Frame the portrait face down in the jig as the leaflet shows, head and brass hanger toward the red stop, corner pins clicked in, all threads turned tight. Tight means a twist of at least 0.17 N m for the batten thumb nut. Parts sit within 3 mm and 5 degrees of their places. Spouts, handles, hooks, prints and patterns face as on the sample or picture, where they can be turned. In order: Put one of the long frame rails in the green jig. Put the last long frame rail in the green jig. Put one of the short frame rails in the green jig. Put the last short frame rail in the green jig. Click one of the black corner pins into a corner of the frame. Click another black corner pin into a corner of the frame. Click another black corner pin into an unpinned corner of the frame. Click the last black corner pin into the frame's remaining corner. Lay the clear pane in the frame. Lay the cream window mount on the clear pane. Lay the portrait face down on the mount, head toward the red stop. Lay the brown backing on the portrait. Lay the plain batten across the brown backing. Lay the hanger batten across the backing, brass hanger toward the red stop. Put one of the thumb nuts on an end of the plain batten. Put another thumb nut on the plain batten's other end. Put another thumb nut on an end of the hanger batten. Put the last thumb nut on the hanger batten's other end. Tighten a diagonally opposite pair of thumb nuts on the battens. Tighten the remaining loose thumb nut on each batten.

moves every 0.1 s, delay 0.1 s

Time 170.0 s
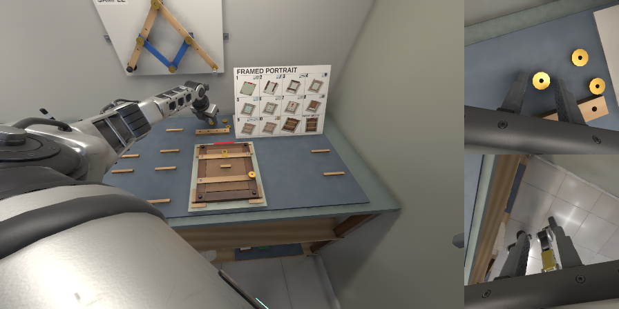C548 R600577262500600500566500425036e622525193 L478626412519591536590499456037e440561327 E536548

L500507501
L500502501
hold
hold
L500500500500500500463
hold
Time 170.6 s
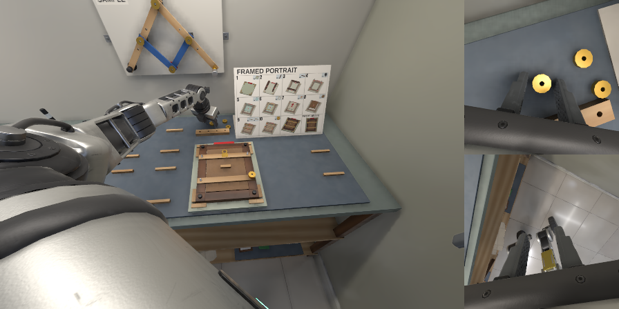C548 R600577262500600500566500425036e622525193 L478628413518591536590500456037e442562327 E536548

hold
hold
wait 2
L500493500
L500485498500501500500
L500479488500505500500
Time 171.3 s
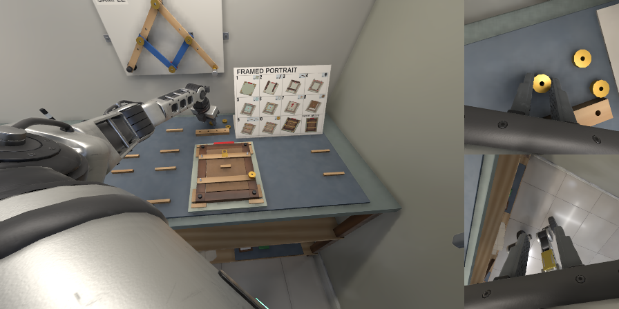C548 R600577262500600500566500425036e622525193 L478626412518591536590500456022e442562327 E536548

L499480474499509501500e464490492
L498484459498514502500
L499489448497518502500
L499492443497519501500
L499492443498519500500
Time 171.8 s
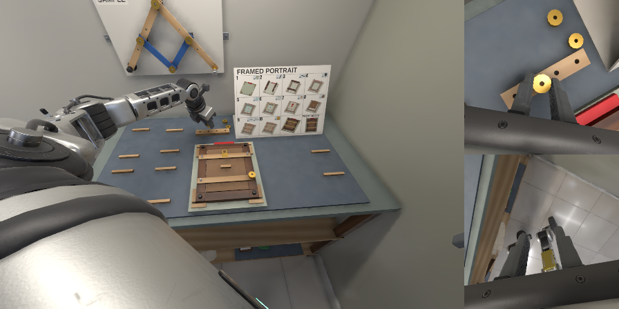C548 R600577262500600500566500425036e622525193 L478618394523593530578501437022e423557322 E536548

L499492443498520500500
L499492443498520500500
L499493443499520500500
L499493443499520499500
L499493443499520499500
